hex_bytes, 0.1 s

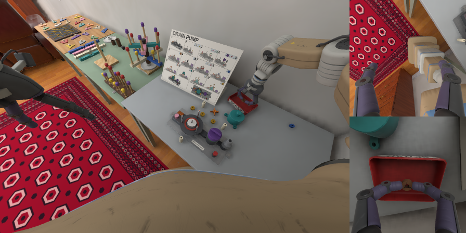R 389 540 443, 0 100 0, -52 0 85, 16, tips 0 -18 129, 0 14 130. L -308 258 156, 0 100 0, 99 0 15, 126, tips 0 75 146, 0 -74 147. Base. Camera 568, -2 84 53, 100 2 0

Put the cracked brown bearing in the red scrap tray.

80380084E800800800FE0800800800800800800800800800800800800000800800800800800800800800800
